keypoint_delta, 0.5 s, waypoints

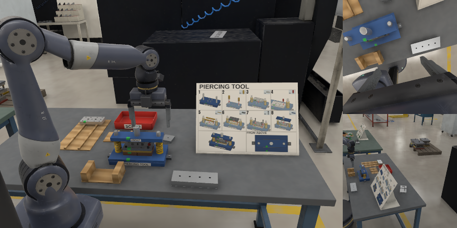R -88 417 808, 0 100 0, 99 0 -12, 110. Base. Camera 650, -2 43 90, 100 4 0

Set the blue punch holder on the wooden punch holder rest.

R500500500 B509518492
